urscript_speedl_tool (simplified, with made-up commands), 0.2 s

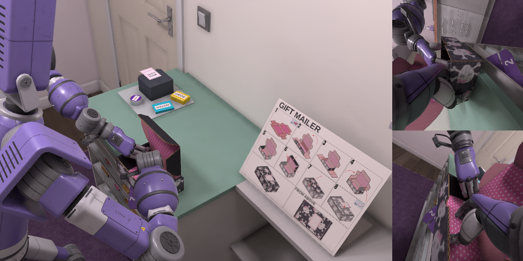R -153 1000 930, 6 100 3, -20 -2 98, 46, tips 15 17 124, 21 77 126, 4 77 126, -13 78 122. L -193 981 1061, 60 67 43, -58 0 81, 14, tips 17 -37 123, 21 -68 125, 4 -64 126, -12 -61 121. Base. Camera 1817, 0 64 77, 100 -1 0

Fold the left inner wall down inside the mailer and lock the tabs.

right: speedl(in_tool([0.000, 0.000, 0.000, 0.00, 0.00, 0.00]), a=5)
right: rq_move(123)
right: set_thumb([0.000, 0.000, 0.000])
right: set_index([0.000, 0.000, 0.000])
right: set_middle([0.000, 0.000, 0.000])
right: set_ring([0.000, 0.000, 0.000])
left: speedl(in_tool([0.016, -0.045, 0.015, 0.00, 0.00, 0.00]), a=5)
left: rq_move(222)
left: set_thumb([0.003, 0.080, 0.030])
left: set_index([0.001, -0.068, 0.020])
left: set_middle([0.000, -0.062, 0.024])
left: set_ring([0.000, 0.000, 0.000])
set_base([0.000, 0.000, 0.00])
